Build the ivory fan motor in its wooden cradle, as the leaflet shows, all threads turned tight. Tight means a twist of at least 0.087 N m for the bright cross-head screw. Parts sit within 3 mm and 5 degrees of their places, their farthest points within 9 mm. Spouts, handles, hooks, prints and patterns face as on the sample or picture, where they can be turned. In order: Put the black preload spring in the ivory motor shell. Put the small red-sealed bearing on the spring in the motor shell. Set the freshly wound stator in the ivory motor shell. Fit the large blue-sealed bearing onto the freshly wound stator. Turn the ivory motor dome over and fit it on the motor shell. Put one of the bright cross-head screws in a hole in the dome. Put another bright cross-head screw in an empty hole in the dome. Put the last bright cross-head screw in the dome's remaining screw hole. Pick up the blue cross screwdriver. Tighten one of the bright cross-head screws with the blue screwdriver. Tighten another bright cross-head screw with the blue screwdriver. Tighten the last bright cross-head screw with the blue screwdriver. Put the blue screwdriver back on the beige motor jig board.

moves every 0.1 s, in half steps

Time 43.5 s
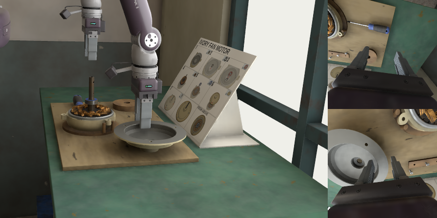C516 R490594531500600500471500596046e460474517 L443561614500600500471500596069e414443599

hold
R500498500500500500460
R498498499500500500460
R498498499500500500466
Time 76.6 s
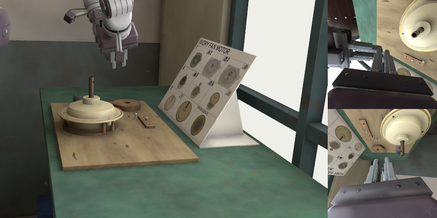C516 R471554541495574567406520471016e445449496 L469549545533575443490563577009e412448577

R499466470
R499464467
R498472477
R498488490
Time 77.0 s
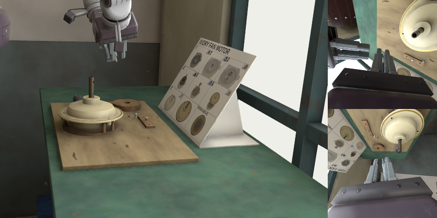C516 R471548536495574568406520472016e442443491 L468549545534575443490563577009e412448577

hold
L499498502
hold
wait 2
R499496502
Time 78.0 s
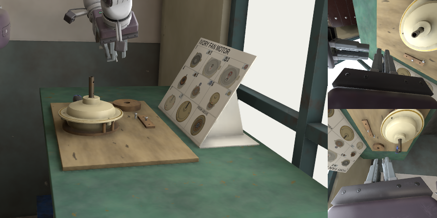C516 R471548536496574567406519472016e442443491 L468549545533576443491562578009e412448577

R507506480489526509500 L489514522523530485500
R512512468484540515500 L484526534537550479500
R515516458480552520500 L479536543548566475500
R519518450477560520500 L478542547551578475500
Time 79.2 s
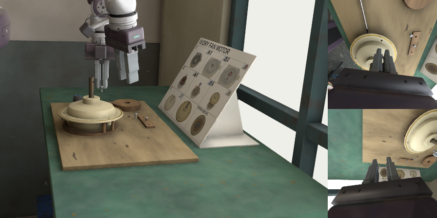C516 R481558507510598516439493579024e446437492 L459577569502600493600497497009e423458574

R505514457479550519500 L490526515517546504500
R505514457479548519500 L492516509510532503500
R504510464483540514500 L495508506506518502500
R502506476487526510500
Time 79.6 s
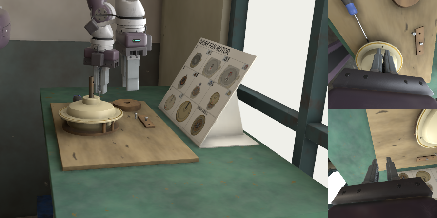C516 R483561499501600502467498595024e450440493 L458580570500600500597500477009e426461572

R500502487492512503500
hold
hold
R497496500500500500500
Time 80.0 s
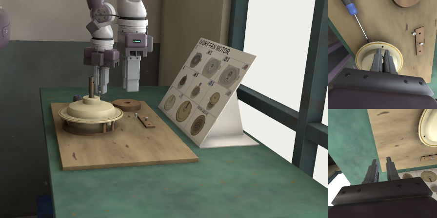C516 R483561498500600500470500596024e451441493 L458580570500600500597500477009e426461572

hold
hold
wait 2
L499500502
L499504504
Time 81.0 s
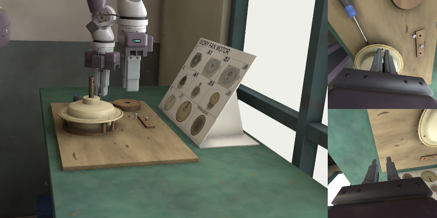C516 R483561498500600500470500596024e451441493 L458582572499600500597501477009e427463573

L499506507
L499508507
L498508506
L496510505
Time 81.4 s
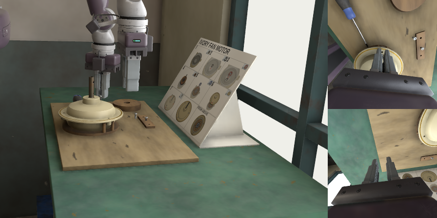C516 R483561498500600500470500596024e451441493 L459584573499600500597501477009e428465574

L497510503
L499510502
L499508502
L497508500
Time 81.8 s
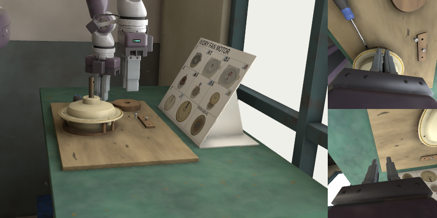C516 R483561498500600500470500596024e451441493 L459587574499600500597501477009e428467574

L497510500
L497510500
L499510502
L497510500
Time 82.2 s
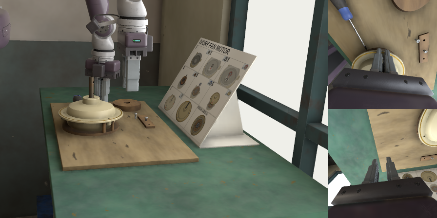C516 R483561498500600500470500596024e451441493 L459589574500600500597500477009e429469574

L497508500
L497504500
hold
hold
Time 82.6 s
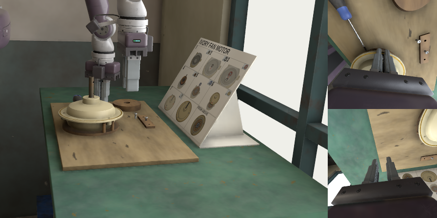C516 R483561498500600500470500596024e451441493 L459590574500600500597500477009e430470574

R500504521500492500500 L497498500500500500510
R503510545500484500500 L497498500500500500509
R507518572500472500500
R507526590500464500500 L499496502
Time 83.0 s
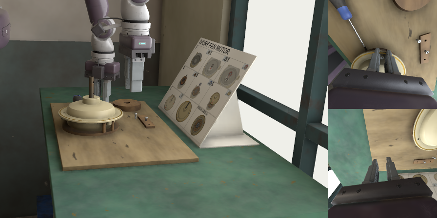C516 R485564509500600499456500590024e452444499 L458590574500600500597501477018e430470574

R509534600500460500500 L499480502
R509538603501458498500 L497464503500494500522
R509540600503458500500 L491466511500468500500
R509540600503458500500 L483476520500440500500
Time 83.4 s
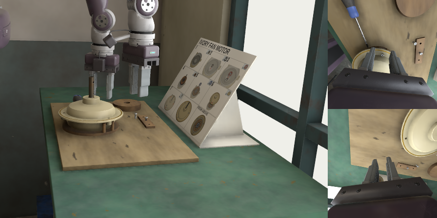C516 R487573530499600499431500573024e455453513 L457584575500600500600500493040e428465574

R510542601501458498500 L479486527500426500500
R509544600501458498500 L480490530500422500500
R507546599501458498500 L478492529502420501500
R510544599503458500500 L478494526502420501500
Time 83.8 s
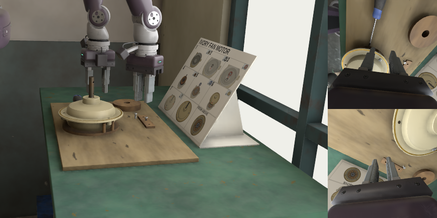C516 R489583552500600499412500548024e455467526 L453582582500600500587500549040e425462579

R512542597503460500500 L479494527503420500500
R510540590501462498500 L479492527503420500500
R507532572503470497500 L478492526500420500500
R504522548504480498500 L478492526500420500500
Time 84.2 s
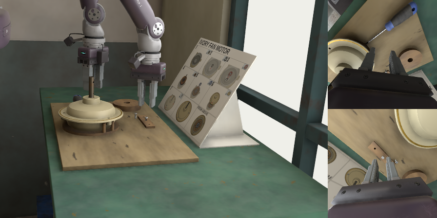C516 R492591569500600499403500526024e453483535 L449581588500600500544500590040e423460583

R500510524503490500500 L478492526502420501500
R500502506 L479490527502422501500
L478492526502420501500
L478492526500420500500
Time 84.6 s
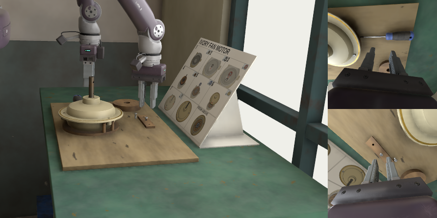C516 R492592571500600500403500523024e453487537 L445580594500600500486500599040e421458587

L479492527500420500500
L479492527503420500500
L481492526503420500500
L479492524502420501500
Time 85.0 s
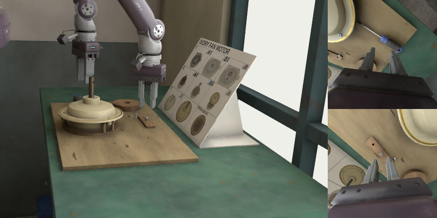C516 R492592571500600500403500523024e453487537 L441578600500600500433500574040e418456591

L478492526502420501500
L479492527502420501500
L479492527500420500500
L479492527500420500500
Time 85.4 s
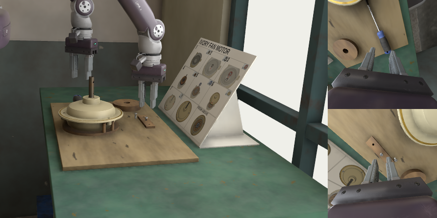C516 R492592571500600500403500523024e453487537 L436577606500600499403500523040e415455596

L479494524502422501500
L480494523502428501500
L484494518503444500500
L490496512503460500500
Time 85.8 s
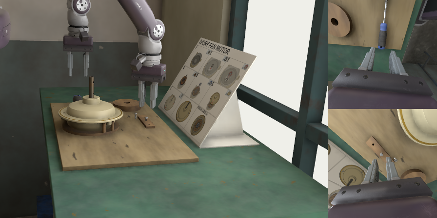C516 R492592571500600500403500523024e453487537 L433576611500600500403500476040e412454600

L493498505500480500500
L497498500500494500500
hold
hold
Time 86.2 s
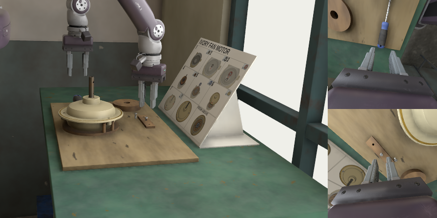C516 R492592571500600500403500523024e453487537 L432576612500600500404500471040e412454600

hold
hold
L500498497
R500498497 L500498494
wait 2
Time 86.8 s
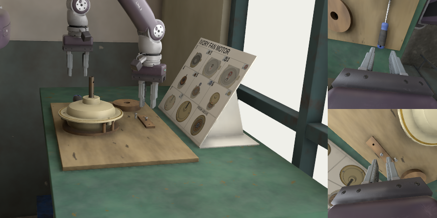C516 R492592571500600500403500523024e453487536 L432576611500600500404500471040e412454600

hold
R498508487
R495518478500498500500
R494528476
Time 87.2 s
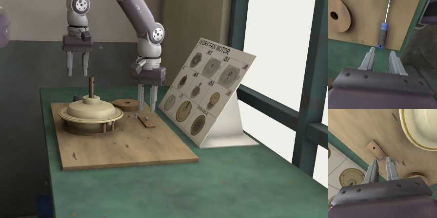C516 R492595568500600500403500522024e454487536 L432576611500600500404500471040e412454600

R494532479
R495530485
R498520493
R500510497
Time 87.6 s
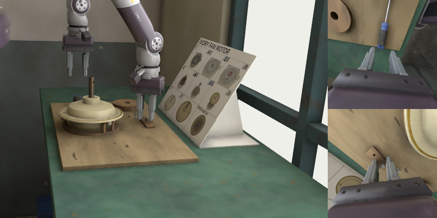C516 R491601566500600500402500522024e455491535 L433576611500600500404500471040e412454600

hold
hold
hold
R496496499
R496498499500500500476
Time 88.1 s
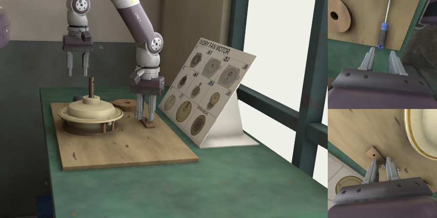C516 R491601566500600500402500522024e455491535 L432576611500600500404500471040e412454600

hold
R498498499
hold
R498494499
R498482496
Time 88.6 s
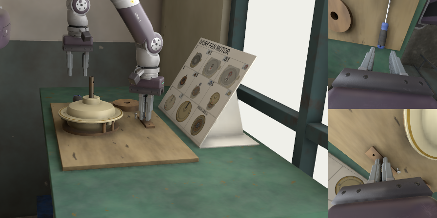C516 R491601566500600500402500522008e455491535 L433576611500600500404500471040e412454600

R495466493501496498500
R483450480500478500500
R468440464500460500500
R454442450500444500500
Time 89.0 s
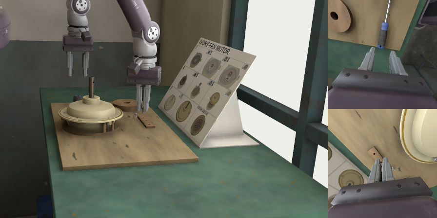C516 R488591563500600501400500507008e453478534 L433576611500600500404500471040e412454600

R444452439497434500500
R440462432497430500500
R439468429497430500500
R441480431499432502500
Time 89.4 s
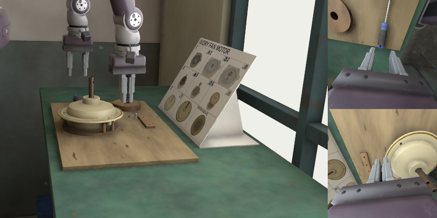C516 R476582549501600501409501458008e450462529 L432576611500600500404500471040e412454600

R443490435499438502500
R454500450499452502500
R469504465497468500500
R486504483500484500500
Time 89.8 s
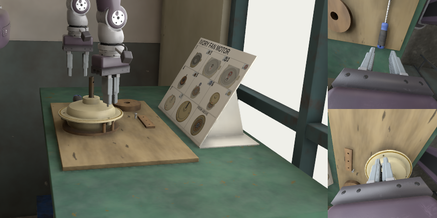C516 R466582539500600500430500429008e449457526 L432576611500600500404500471040e412454600

R494502495500494500500
hold
R498498499
hold
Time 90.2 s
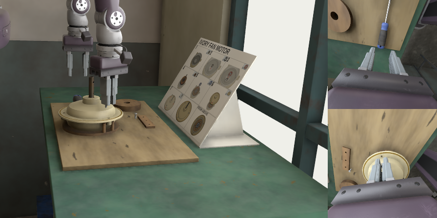C516 R466582539500600500432500427008e449457526 L433576611500600500404500471040e412454600

R501502496
R502506494
R504508495
R504508495
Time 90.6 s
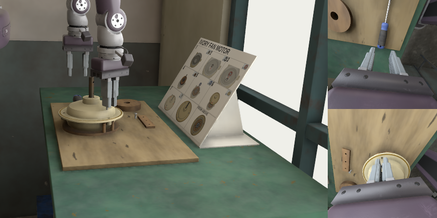C516 R467583538500600500432500427008e450458525 L433576611500600500404500471040e412454600

R504508495
R504508495
R503508497
R503510497
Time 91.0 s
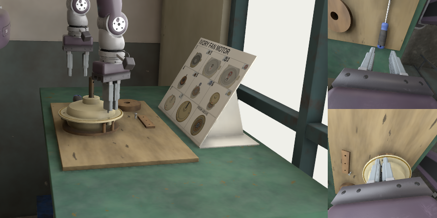C516 R468586537500600500432500427008e451460525 L432576611500600500404500471040e412454600

R501510496
R501510496
R500508497
R498508499
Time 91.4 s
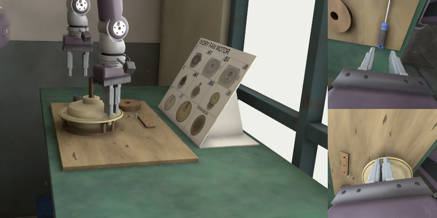C516 R468588537500600500432500427008e452462525 L433576611500600500404500471040e412454600

R498510499
R498510499
R498510499
R498510499
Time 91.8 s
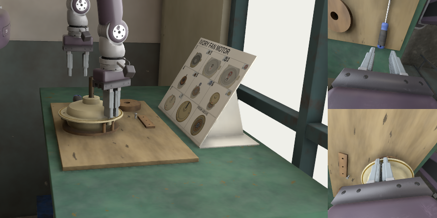C516 R468591537500600500432500427008e453465526 L432576611500600500404500471040e412454600

R498510499
R501508498
hold
R501502498
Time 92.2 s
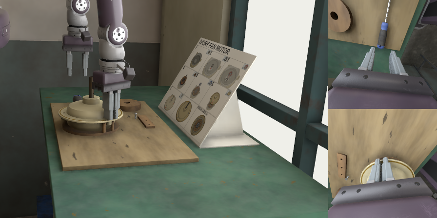C516 R468592537500600500432500427009e453466526 L432576611500600500404500471040e412454600

hold
hold
R500500497
hold
R500500497500500500500
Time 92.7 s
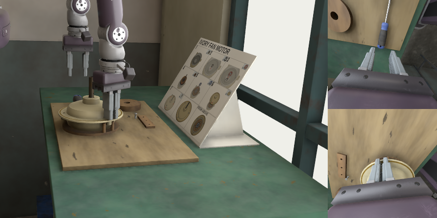C516 R468592537500600500432500427009e453466526 L433576611500600500404500471040e412454600

hold
R498498499
hold
hold
